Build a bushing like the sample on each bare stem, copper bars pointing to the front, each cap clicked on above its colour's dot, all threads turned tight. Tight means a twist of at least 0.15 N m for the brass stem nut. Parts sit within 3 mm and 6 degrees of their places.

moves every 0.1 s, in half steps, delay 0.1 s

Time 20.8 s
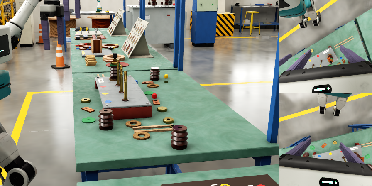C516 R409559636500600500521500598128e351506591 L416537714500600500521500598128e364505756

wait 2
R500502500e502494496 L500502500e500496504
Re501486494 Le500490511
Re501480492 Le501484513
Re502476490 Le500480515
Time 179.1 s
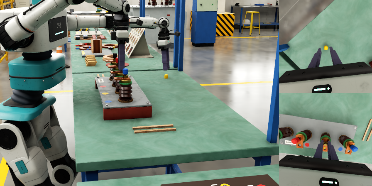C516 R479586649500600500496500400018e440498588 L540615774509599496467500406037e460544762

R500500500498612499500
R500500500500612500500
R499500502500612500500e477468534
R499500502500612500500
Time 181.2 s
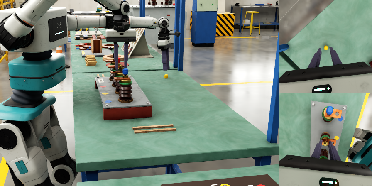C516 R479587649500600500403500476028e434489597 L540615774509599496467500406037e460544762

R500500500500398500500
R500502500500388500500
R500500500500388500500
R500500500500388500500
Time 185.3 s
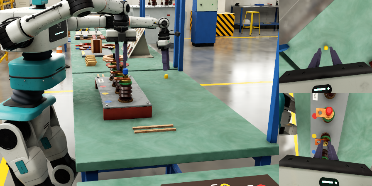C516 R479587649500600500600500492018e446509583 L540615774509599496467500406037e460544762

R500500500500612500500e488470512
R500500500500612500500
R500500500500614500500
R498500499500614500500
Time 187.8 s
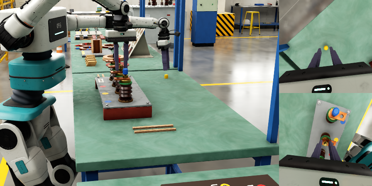C516 R479587649500600500413500450028e436492594 L540615774509599496467500406037e460544762

R500500500500388500500
R500500500500388500500e518526477
R500500500500388500500
R500500500500388500500
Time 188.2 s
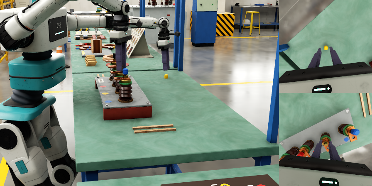C516 R479587649500600500472500404028e440497590 L540615774509599496467500406037e460544762

R500500500500388500500
R500500500500388500500
R500500500500388500500e512524488
R500500500500388500500
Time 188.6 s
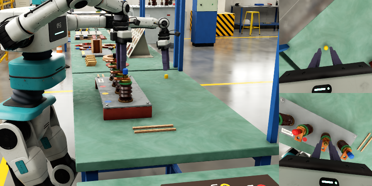C516 R479587649500600500564500423028e444505584 L540615774509600496467500406037e460544762

R502500501500388500500
R500502500500386500500
R500502500500386500500e508520492
R500500500500388500500
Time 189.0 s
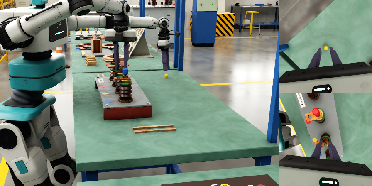C516 R479587649500600500599500489028e446510582 L540615774509600496467500406037e460544762

R500500500500388500500
R501500498500388500500
R500500500500388500500
R500500500498388499500
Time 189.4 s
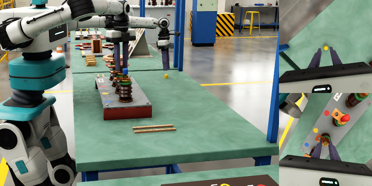C516 R479587649500600501565499576028e448516580 L540615774509599496467500406037e460544762

R500500500498388499500e504514500
R500500500500388500500
R500500500500388500500
R498502499499386502500
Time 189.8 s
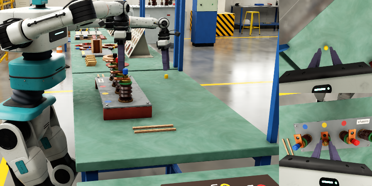C516 R479587649500600501483499599028e449520580 L540615774509599496467500406037e460544762

R500502500498394499472
R499500502498436499500e501502503
R500500500500480500500
R500500500
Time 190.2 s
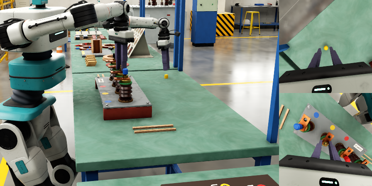C516 R479587649500600500437500578019e450522580 L540615774509599496467500406037e460544762

R500500500500500500500
hold
R500500500500508500500
R500500500500548500500
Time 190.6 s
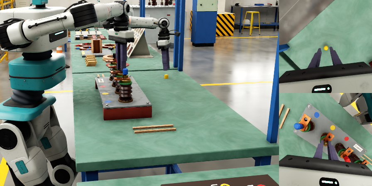C516 R479587649500600500439500579018e450522580 L540615774509599496467500406037e460544762

R500500500500592500500
R500500500500610500500
R500500500500612500500e495480502
R500500500500612500500
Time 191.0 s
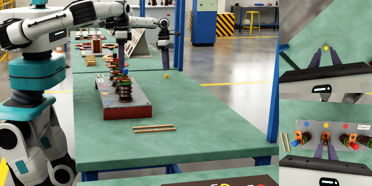C516 R479587649500600500513500599018e449519580 L540615774509600496467500406037e460544762

R500500500500612500500
R500500500500612500500e491476505
R500500500500614500500
R500500500500614500500
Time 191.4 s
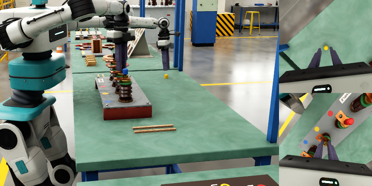C516 R479587649500600500584500554018e448514581 L540615774509599496467500406037e460544762

R500500500500612500500
R500500500500612500500
R500500500500612500500e490472509
R500500500500612500500
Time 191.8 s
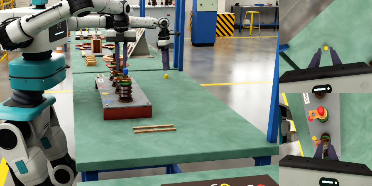C516 R479587649500600500596500470018e446509583 L540615774509599496467500406037e460544762

R500500500500614500500
R500500500500614500500
R500500500500612500500e487470516
R500500500500612500500
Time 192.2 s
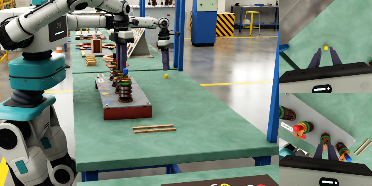C516 R479587649500600500538500408018e443503585 L540615774509600496467500406037e460544762

R500500500500612500500
R499500502500612500500
R499500502500612500500
R499500502500612500500e479468528
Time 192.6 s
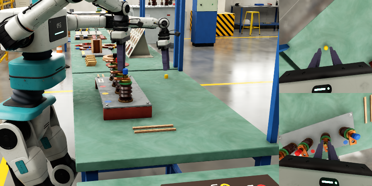C516 R479587649500600500454500411018e440497589 L540615774509600496467500406037e460544762

R499500502500612500500
R499500502500612500500
R499500502500604500500
R499500502500564500500
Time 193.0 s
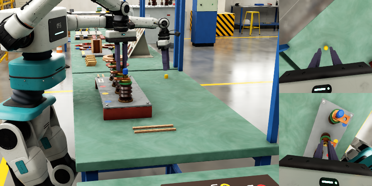C516 R479587649500600500403500475018e435490596 L540615774509600497467500406037e460544762

R499500502500522500500
hold
hold
R499500502500498500510
hold
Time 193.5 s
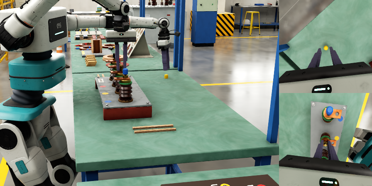C516 R479587649500600500401500486018e434490597 L540615774509600496467500406037e460544762

hold
R500500500
R501500498500492500500
R501500498500452500500
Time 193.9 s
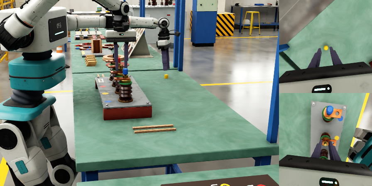C516 R479587649500600500401500484028e435490596 L540615774509599496467500406037e460544762

R500500500500408500500
R500500500500390500500
R500500500500388500500
R501500498500388500500
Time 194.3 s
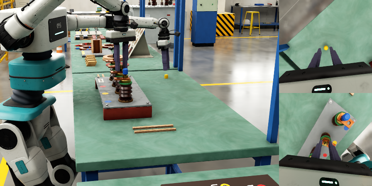C516 R479587649500600500434500425028e439496590 L540615774509599496467500406037e460544762

R500500500500388500500e514524482
R500500500500388500500
R500500500500386500500
R502500501500388500500
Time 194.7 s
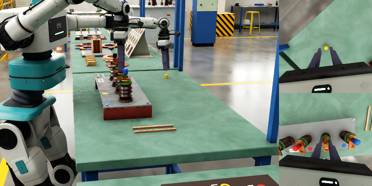C516 R479587649500600500515500401028e443502586 L540615774509599496467500406037e460544762

R502500501500388500500
R500500500500388500500e510522487
R500500500500388500500
R500500500500388500500
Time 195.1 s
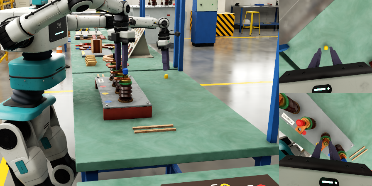C516 R479587649500600500585500448028e446508583 L540615774509599496467500406037e460544762

R500502500500388500500
R500500500500386500500
R500500500500388500500e505518493
R500500500500388500500
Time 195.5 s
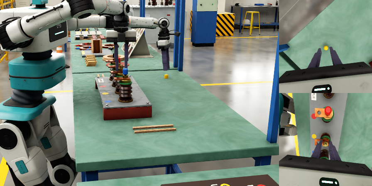C516 R479587649500600500595500532028e448514581 L540615774509599496467500406037e460544762

R500500500500388500500
R498502499499388502500
R500500500500386500500e505516498
R500500500500386500500
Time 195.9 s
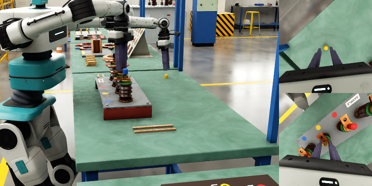C516 R479587649500600500537500593028e449518580 L540615774509599496467500406037e460544762

R498500499498388499500
R500500500500388500500
R500500500500396500472
R500502500500436500500
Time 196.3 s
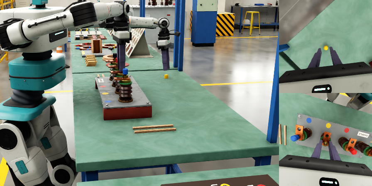C516 R479587649500600500453500588028e450523580 L540615774509599496467500406037e460544762

hold
R500500500498498499500
hold
R500500500500500500500
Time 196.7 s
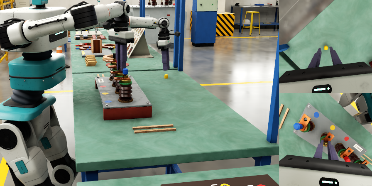C516 R479587649500600500437500578018e450523580 L540615774509600496467500406037e460544762

R500500500500508500500
R500500500500546500500e498488504
R500500500500586500500
R500500500500604500500
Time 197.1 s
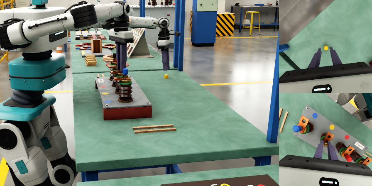C516 R479587649500600500459500591018e450521580 L540615774509599496467500406037e460544762

R500500500500608500500
R500500500500608500500e494478504
R500500500500608500500
R500500500500608500500
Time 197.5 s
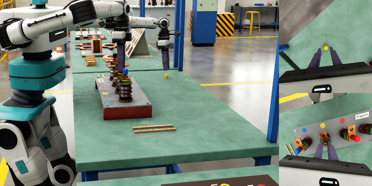C516 R479587649500600500539500592018e449517581 L540615774509599496467500406037e460544762

R500500500500606500500
R500500500500606500500e491476505
R500500500500608500500
R500500500500608500500
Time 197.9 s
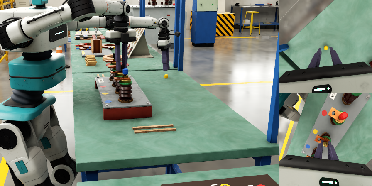C516 R479588649500600500594500533018e447513582 L540615774509599496467500406037e460544762

R500500500500608500500
R500500500500608500500
R500500500500606500500e489472510
R500500500500606500500
